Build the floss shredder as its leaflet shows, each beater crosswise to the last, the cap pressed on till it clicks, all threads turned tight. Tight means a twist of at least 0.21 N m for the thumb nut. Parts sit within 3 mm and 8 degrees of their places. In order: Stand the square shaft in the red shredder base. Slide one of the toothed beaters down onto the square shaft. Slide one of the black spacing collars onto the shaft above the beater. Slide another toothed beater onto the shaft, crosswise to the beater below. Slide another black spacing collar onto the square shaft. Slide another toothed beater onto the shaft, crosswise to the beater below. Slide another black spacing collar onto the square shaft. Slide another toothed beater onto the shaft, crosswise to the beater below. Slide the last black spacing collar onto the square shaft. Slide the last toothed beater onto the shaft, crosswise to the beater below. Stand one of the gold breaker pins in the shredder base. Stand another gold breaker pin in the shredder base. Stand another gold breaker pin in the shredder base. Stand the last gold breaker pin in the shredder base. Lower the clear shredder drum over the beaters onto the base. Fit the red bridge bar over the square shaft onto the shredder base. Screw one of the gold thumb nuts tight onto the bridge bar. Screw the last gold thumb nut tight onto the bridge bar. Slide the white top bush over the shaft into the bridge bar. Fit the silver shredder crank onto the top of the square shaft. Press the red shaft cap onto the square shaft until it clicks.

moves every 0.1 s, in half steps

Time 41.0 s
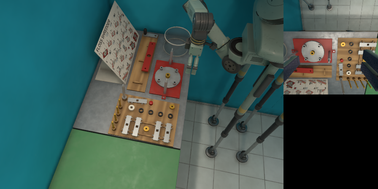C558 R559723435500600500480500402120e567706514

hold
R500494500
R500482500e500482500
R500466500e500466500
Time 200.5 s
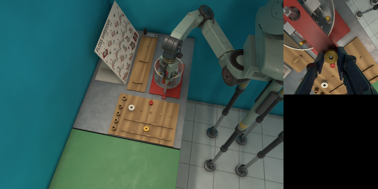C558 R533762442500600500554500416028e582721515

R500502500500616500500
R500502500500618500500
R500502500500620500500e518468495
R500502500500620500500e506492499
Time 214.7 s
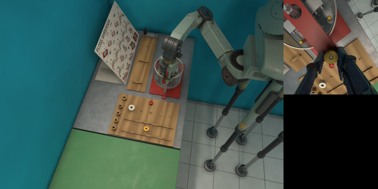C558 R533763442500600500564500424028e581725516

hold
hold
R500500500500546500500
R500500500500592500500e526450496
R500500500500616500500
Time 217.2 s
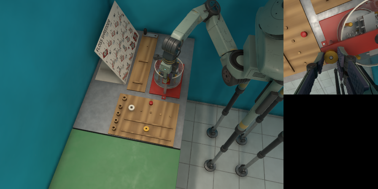C558 R533763442500600500560500580028e587712514

R498500500500618500500e500498500
R498500500500620500500e502496500
R498500500500614500500e502498500
R500500500500594500500
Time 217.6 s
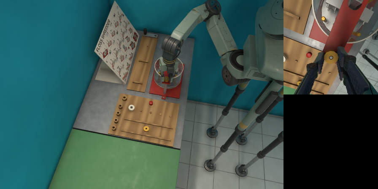C558 R533763442500600500600500510028e588711514

R500500500500570500510e509480495
R500500500500538500508
hold
R500500500500502500500
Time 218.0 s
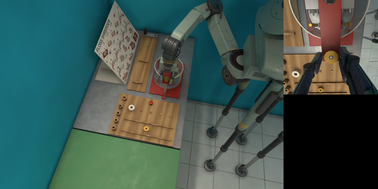C558 R533763442500600500597500477038e589708513

R500500500500492500500
R500500500500454500500
R500500500500410500500
R500500500500386500500e469560511
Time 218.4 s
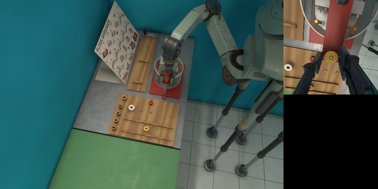C558 R533763442500600500600500508036e587712514

R500502500500382500500
R500502500500382500500e482534505
R502500498500382500500e492510501
R502500500502384502500e500498500
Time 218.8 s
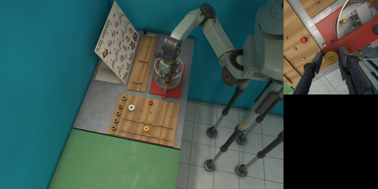C558 R533763442500600500561500579036e583720515

R502500500500382500500e502496500
R500500500500380500500e500502500
R500500500500382500500e502498500
R500500502500382500500e500502500
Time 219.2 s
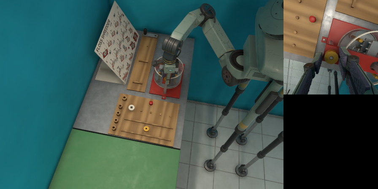C558 R533763442500600500483500598036e583720515

R500500502500382500500e502500502
R500500500500382500500e502498502
R500500500500380500500e498504500
R500500502500384500500e502498500
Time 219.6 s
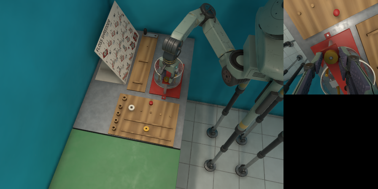C558 R533763442500600500415500553036e583720515

R500500502500382500500e500504502
R500500500500382500500e502498502
R500500500500380500500e500498498
R500500500500384500500e500504502
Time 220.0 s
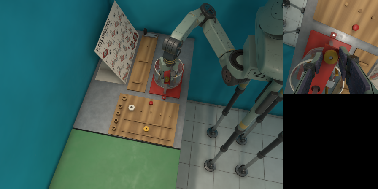C558 R533763442500600500404500472036e583720515

R500500500500384500500e500500500
R498500500500382500500e498502500
R498500500500382500500e500500500
R498500500500382500500e502498500
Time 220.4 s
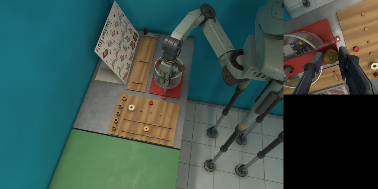C558 R533763442500600500456500410036e583721515

R500500500500382500500e498504500
R500500500500380500500e500498500
R500500500500384500500e494510501
R500500500500404500500
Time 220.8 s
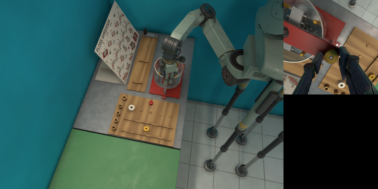C558 R533763442500600500536500407036e583721515

R500500498500430500500
R500500498500462500500
R500500500
hold
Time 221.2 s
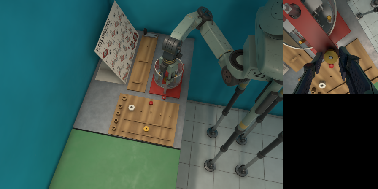C558 R533763442500600500565500424036e581726516

R500500500500502500484
R500500500
hold
hold
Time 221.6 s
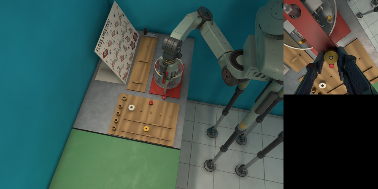C558 R533763442500600500564500423028e581726516

hold
hold
hold
R500500500500500500490
hold
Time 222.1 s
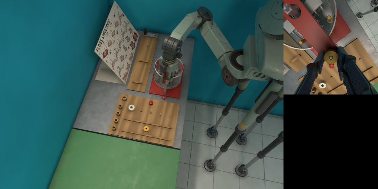C558 R533763442500600500564500423028e581726516

hold
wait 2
R500500500500546500500e514472498
R500500500500592500500
R500500500500616500500
